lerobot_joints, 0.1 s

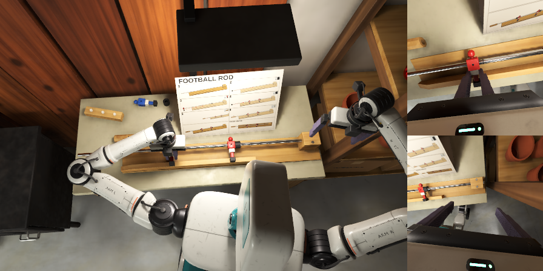R joints 149 43 -123 92 -50 100 -139, 414 -259 303, 0 0 -100, 0 -100 0, 128. L joints 73 76 -65 133 -83 101 70, 303 300 68, -7 -1 -100, 23 -97 0, 23. Torso joints 210. Base. Camera 9 108 1216, 33 6 -94, 19 -98 0
{"right_j1.pos": 149.0, "right_j2.pos": 42.8, "right_j3.pos": -122.8, "right_j4.pos": 92.4, "right_j5.pos": -49.6, "right_j6.pos": 100.4, "right_j7.pos": -139.0, "right_grip.pos": 100, "left_j1.pos": 73.2, "left_j2.pos": 76.2, "left_j3.pos": -64.7, "left_j4.pos": 133.0, "left_j5.pos": -82.8, "left_j6.pos": 100.9, "left_j7.pos": 70.1, "left_grip.pos": 18, "t1.pos": 210.4, "forward.pos": 0.0, "left.pos": 0.0, "turn_left.pos": 0.0}

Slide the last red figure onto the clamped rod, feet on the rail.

{"right_j1.pos": 148.9, "right_j2.pos": 42.8, "right_j3.pos": -122.8, "right_j4.pos": 92.4, "right_j5.pos": -49.6, "right_j6.pos": 100.4, "right_j7.pos": -139.0, "right_grip.pos": 100, "left_j1.pos": 73.3, "left_j2.pos": 74.4, "left_j3.pos": -64.7, "left_j4.pos": 132.8, "left_j5.pos": -82.9, "left_j6.pos": 101.3, "left_j7.pos": 71.7, "left_grip.pos": 9, "t1.pos": 210.4, "forward.pos": 0.0, "left.pos": 0.0, "turn_left.pos": 0.0}
